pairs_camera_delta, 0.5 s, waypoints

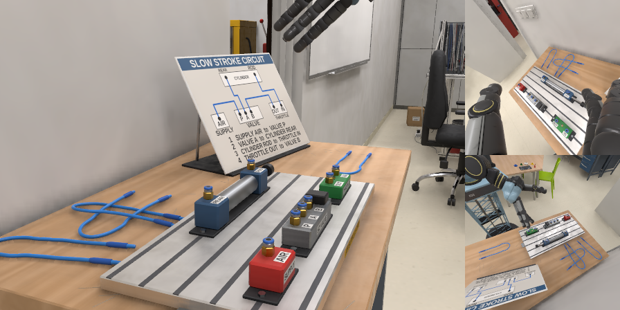R 144 -262 858, -67 67 -32, -27 18 95, 152, tips 0 -93 176, 30 125 157, 0 90 178, -30 125 157. Base. Camera 319, 0 -97 -24

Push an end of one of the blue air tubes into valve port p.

position x=-64 y=+50 z=-10 rotation rx=+2.9 ry=+5.4 rz=-5.8 grip=-23 thumb thumb_x=+0 thumb_y=+16 thumb_z=+0 index index_x=+0 index_y=+0 index_z=+0 middle middle_x=+0 middle_y=-16 middle_z=+0 ring ring_x=+0 ring_y=+0 ring_z=+0 | base forward=+0 left=+0 turn_left=+0.0
